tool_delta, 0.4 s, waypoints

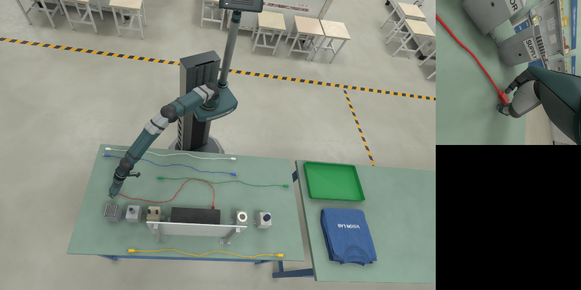R -420 1413 468, -35 93 10, -28 0 -96, 17, tips 15 24 124, 15 69 126, 6 43 75. Base. Camera 2248, 12 85 51, 99 -14 0

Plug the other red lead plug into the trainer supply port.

R500500501500500500489t500508501i501490500m500500500 B500500500
